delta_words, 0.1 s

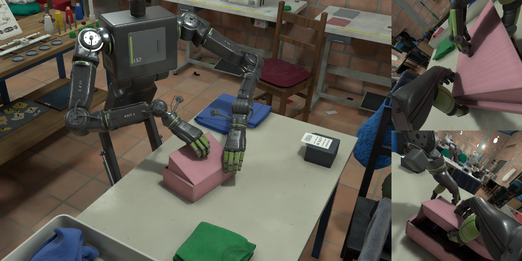R 31 943 1327, 31 95 2, 80 -25 -55, 49, tips 15 16 124, 21 78 125, 4 82 125, -12 79 122, -28 76 109. L 151 998 1315, 1 100 -10, 25 9 96, 75, tips 15 -2 124, 21 -91 125, 4 -92 125, -13 -92 122, -27 -93 108. Base. Camera 1059, 1 54 84, 100 -2 0

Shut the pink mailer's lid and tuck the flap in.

R left 2 down 5 away 2 tipaway 1 tipleft 1 close 15t500506500i500497500m500495500r500498500l500500500 L right 0 close 1t500500500i500500500m500500500r500500500l500499500 B500500500
